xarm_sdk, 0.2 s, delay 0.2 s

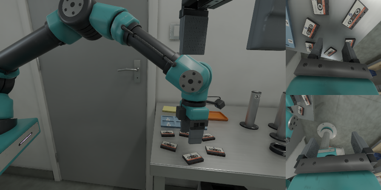R 603 -291 300, 0 0 -100, 0 -100 0, 94. L 724 -91 47, 1 0 -100, -17 -99 0, 56. Camera 478 -425 280, 24 94 -26, 97 -25 0
right.set_servo_cartesian([602.6, -290.6, 299.7, 180.0, 0.0, 0.0])
right.set_gripper_position(850)
left.set_servo_cartesian([723.6, -90.7, 47.3, -179.9, -0.3, -9.9])
left.set_gripper_position(511)

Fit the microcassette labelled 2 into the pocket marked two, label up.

right.set_servo_cartesian([602.6, -290.5, 299.8, 180.0, 0.0, 0.0])
left.set_servo_cartesian([706.1, -131.5, 48.6, -180.2, 0.0, -1.5])
